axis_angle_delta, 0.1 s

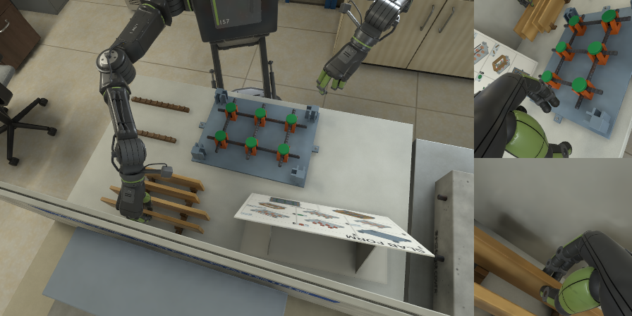R 707 -347 92, 0 0 -100, 92 -38 0, 7, tips 15 34 124, 23 56 125, 6 56 125, -10 41 57, -21 39 52. L 405 255 192, 1 0 -100, -49 87 0, 49, tips 15 -15 124, 24 -79 125, 6 -78 125, -10 -40 66, -22 -40 60. Base. Camera 976 -29 916, -45 -4 -89, 10 99 -9

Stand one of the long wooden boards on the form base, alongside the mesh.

right position: -0.1 0.1 4.5; rotation: 0.55 -0.84 -0.04 0.1; gripper: 0.0; thumb: 0.1 1.5 -0.5; index: -0.1 -0.7 -0.2; middle: -0.1 -0.7 -0.3; ring: -0.1 0.1 -0.1; little: 0.0 0.1 -0.1
left position: 0.0 0.0 0.0; gripper: 4.9; thumb: 0.0 0.0 0.0; middle: 0.0 0.0 0.0; ring: 0.0 0.0 0.0; little: 0.0 0.0 0.0
base: 0.0 0.0 0.0
